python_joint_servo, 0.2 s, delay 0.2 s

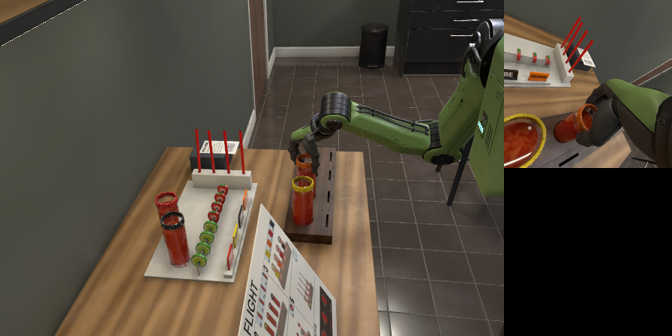R joints 2 30 120 -99 47, 437 -358 974, -7 -7 -100, 72 -70 0, 45, tips 15 15 124, 24 75 125, 6 75 126, -10 43 56. Torso joints 812. Base. Camera 356 678 1644, 18 -82 -55, -98 -18 -6
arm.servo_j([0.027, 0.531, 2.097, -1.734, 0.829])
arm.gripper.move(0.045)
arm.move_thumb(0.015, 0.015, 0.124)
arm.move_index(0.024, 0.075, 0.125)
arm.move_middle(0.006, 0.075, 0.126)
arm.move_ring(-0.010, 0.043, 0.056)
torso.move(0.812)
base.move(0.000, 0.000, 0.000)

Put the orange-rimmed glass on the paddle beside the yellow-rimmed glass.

arm.servo_j([0.026, 0.531, 2.095, -1.731, 0.829])
arm.gripper.move(0.042)
arm.move_thumb(0.015, 0.014, 0.124)
arm.move_index(0.024, 0.076, 0.125)
arm.move_middle(0.006, 0.076, 0.126)
arm.move_ring(-0.010, 0.042, 0.056)
